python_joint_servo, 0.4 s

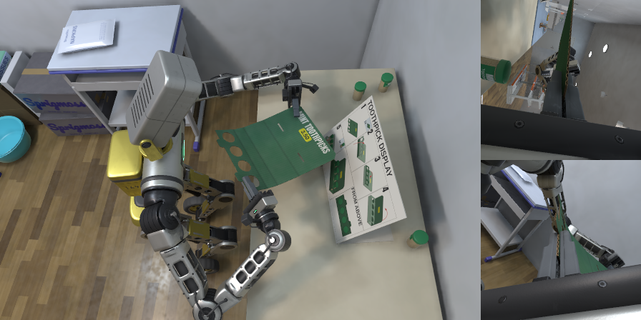R joints 30 53 -23 116 -31 75 -120, 301 -110 238, -38 92 0, 53 22 82, 2. L joints 41 35 -21 73 -49 87 16, 499 164 171, -5 -100 1, 2 1 100, 1. Torso joints 328. Base. Camera 366 -534 1172, -7 47 -88, 99 -6 -11
right.servo_j([0.527, 0.916, -0.406, 2.030, -0.548, 1.316, -2.096])
right.gripper.move(0.002)
left.servo_j([0.720, 0.617, -0.362, 1.269, -0.851, 1.511, 0.285])
left.gripper.move(0.001)
torso.move(0.328)
base.move(0.000, 0.000, 0.000)

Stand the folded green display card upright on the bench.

right.servo_j([0.700, 0.899, -0.522, 1.963, -0.519, 1.281, -1.757])
right.gripper.move(0.000)
left.servo_j([0.722, 0.621, -0.361, 1.281, -0.850, 1.505, 0.293])
left.gripper.move(0.000)
